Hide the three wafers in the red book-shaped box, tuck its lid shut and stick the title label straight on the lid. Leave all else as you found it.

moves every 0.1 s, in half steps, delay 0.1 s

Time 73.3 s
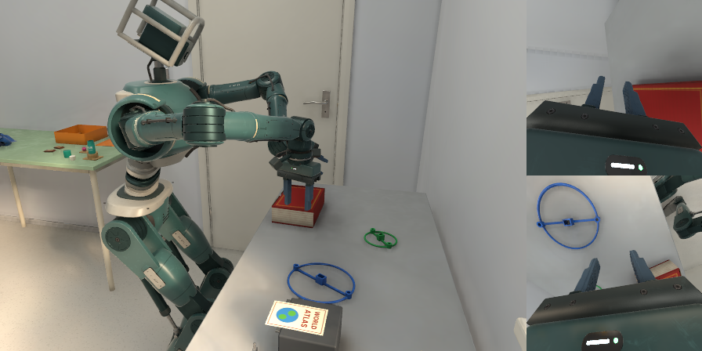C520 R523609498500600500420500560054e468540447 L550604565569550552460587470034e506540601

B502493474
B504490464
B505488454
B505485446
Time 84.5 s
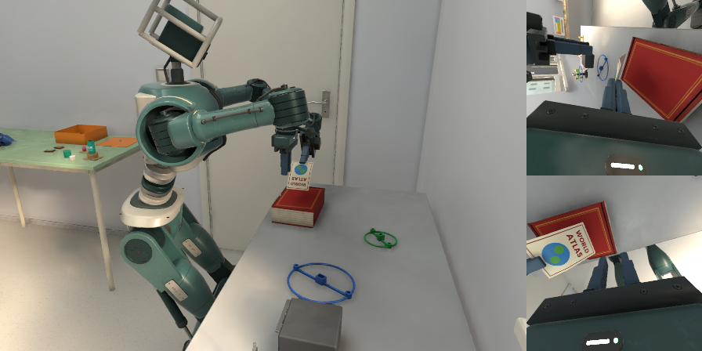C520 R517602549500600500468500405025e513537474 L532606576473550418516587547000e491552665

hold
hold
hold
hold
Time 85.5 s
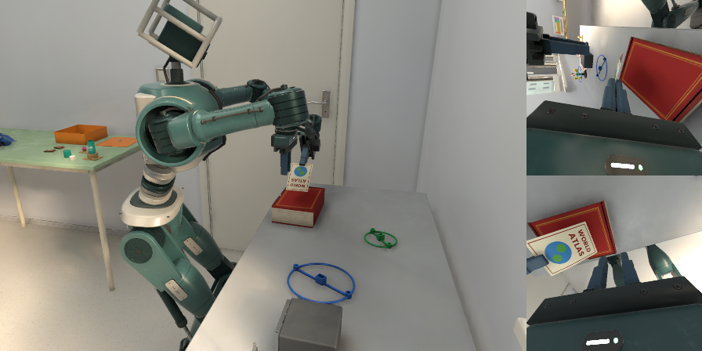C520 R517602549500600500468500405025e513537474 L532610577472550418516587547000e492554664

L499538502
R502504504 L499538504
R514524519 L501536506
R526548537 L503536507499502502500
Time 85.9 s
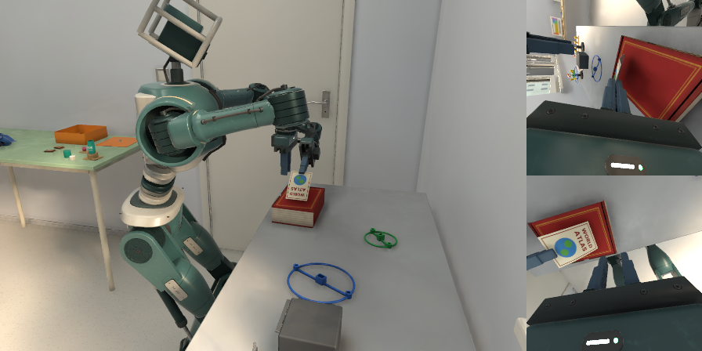C520 R518604550500600500468500405025e514538475 L532618577471550418516586548000e493558663

R534564553 L505534511
R538570558500498500500 L504534515500500500500
R536572557 L506532516
R536572554 L506534516
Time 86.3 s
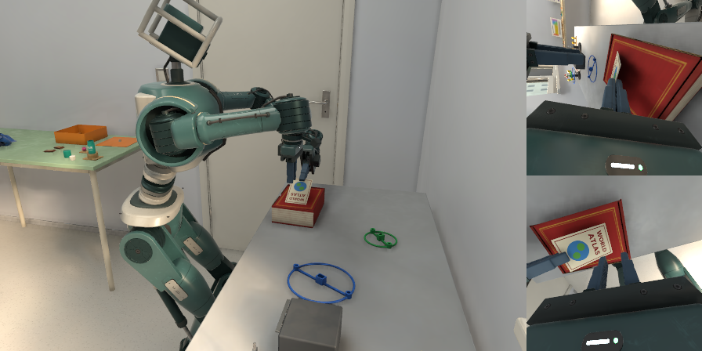C520 R524616560500600499468499405025e517547488 L533624579471550418516587547000e494562662

R527568543 L505534513
R515562527 L504530512
R507556515 L503518507
R505546511
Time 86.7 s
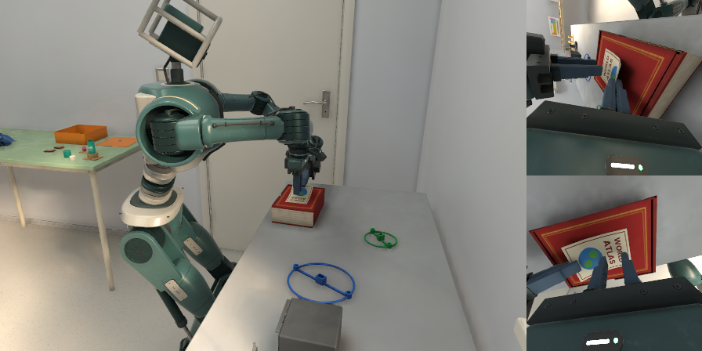C520 R529631568499600500468499405025e518555496 L533631582471550418516587547000e495565661

R503526507
R501514503
hold
hold
R499512502
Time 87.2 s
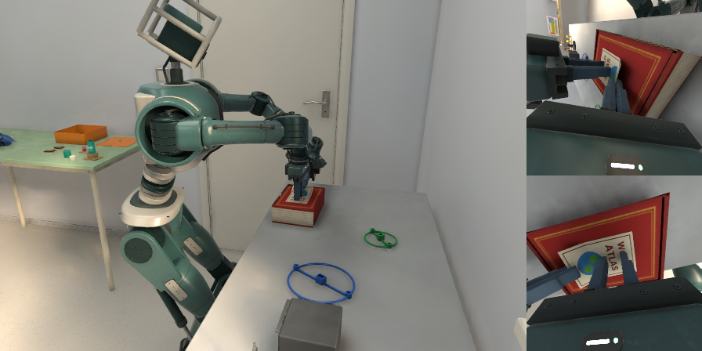C520 R529633569500600500468500405024e517557497 L534631583471551419516586548000e495565661

L500498500499500502512
hold
hold
hold
hold
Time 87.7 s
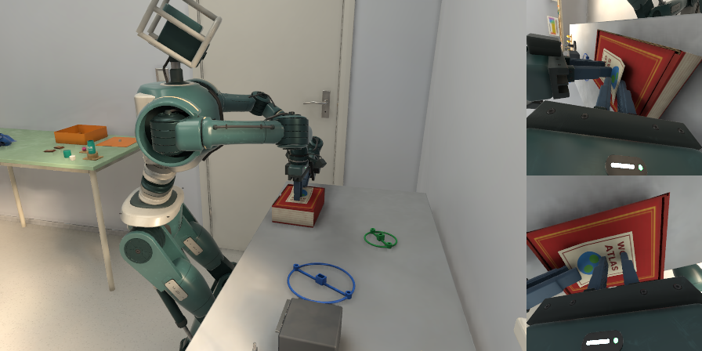C520 R529633569501600500468500405024e517557497 L534631582471550419516587548012e495565661

L503500509
L508500520
L511500530e498492503
L512500532
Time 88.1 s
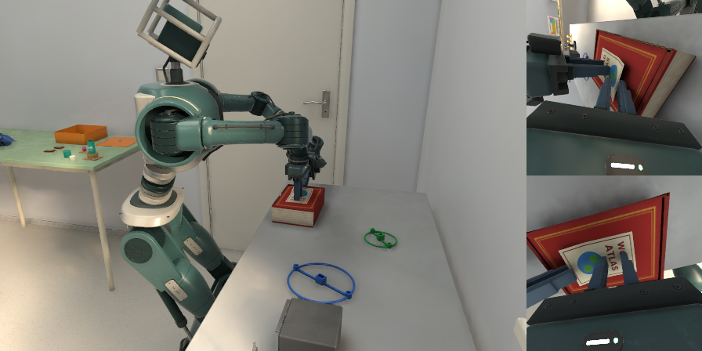C520 R529633569501600500468500405024e517557497 L535631587471550419516587548012e494565662

L514500536
R499508502 L514496539
R499498502 L515482542
R501486503 L518462549
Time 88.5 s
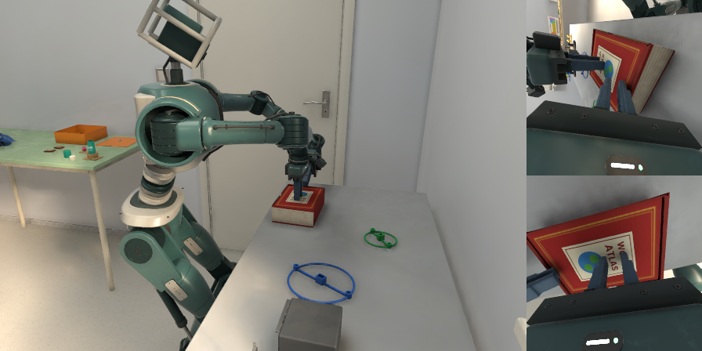C520 R529633569500600500468500405025e517557497 L538628595471550418516587547012e493564663

R506476516 L519446554
R511478530 L518440559
R513494538 L515450552
R511512537 L513464538
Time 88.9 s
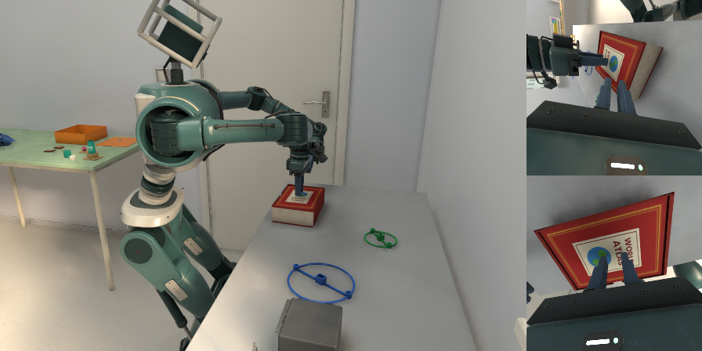C520 R531630575500600500468500405025e517556502 L541618606471550418516587547012e490560666

R507524525 L506482519
R503528509
R502520501
hold
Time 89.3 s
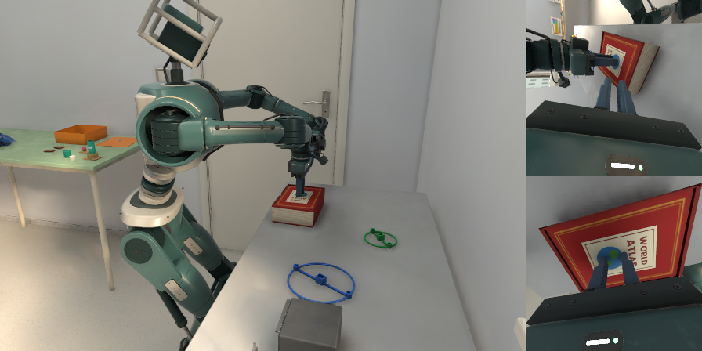C520 R532633577500600500468500405024e516559506 L542616607471550418516587547012e490559666

hold
hold
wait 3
L503502499
hold
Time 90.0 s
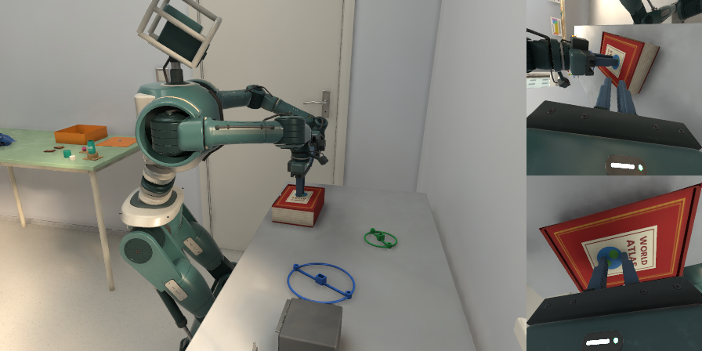C520 R532633577500600500468500405024e516559506 L542616607471550418516587547012e490559666

hold
hold
R498478496500500500520 L502500501500500500533
R494446488
R477418467e505438457
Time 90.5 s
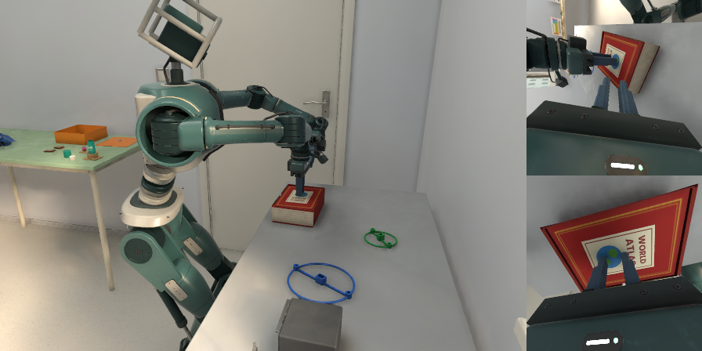C520 R531628576500600500468500405035e517556504 L542616607471550418516587547026e490559666

R459414443e503434432
R450414432
R451420430
R460438446
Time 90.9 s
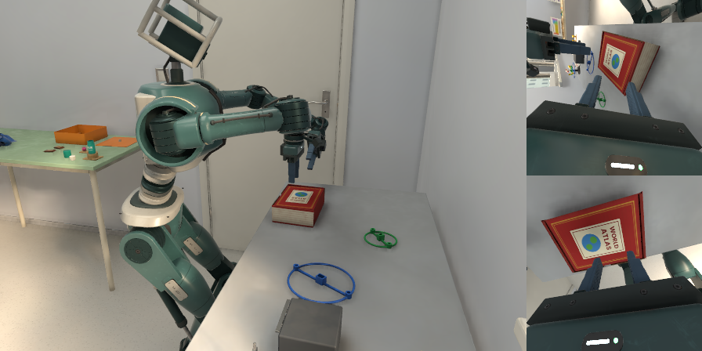C520 R521609562501600500469501405044e517543489 L542616607471550418516587547045e490559666

R473458462
R486480481
R496494492
R498500499
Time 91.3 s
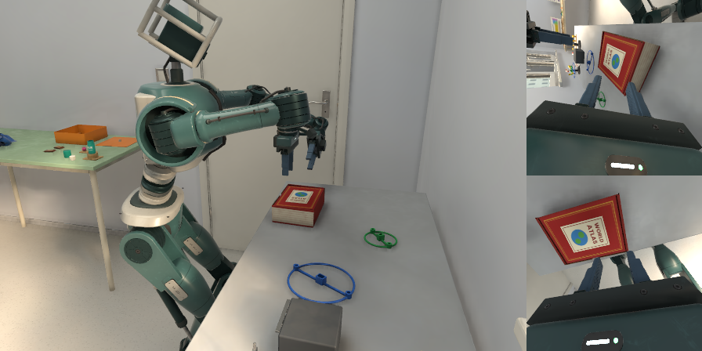C520 R519605558501600500468500405044e515539483 L542616607471550418516587547045e490559666

hold
hold
hold
hold
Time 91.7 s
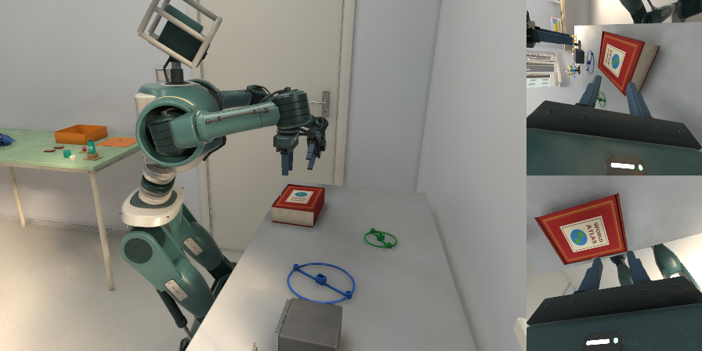C520 R519605558500600500468500405044e515539483 L542616607471550418516587547045e490559666

hold
hold
hold
hold
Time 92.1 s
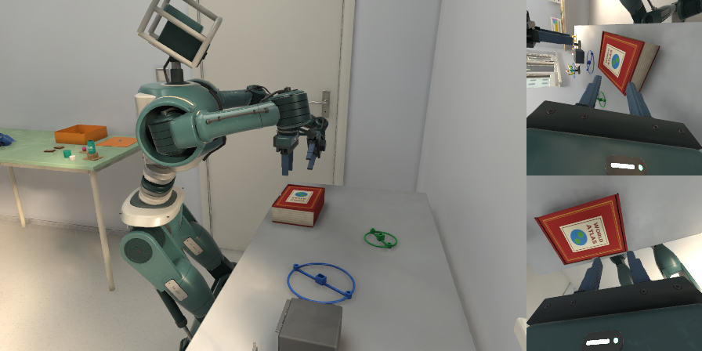C520 R519605558500600500468500405044e515539484 L542616607471550418516587547045e490559666

done
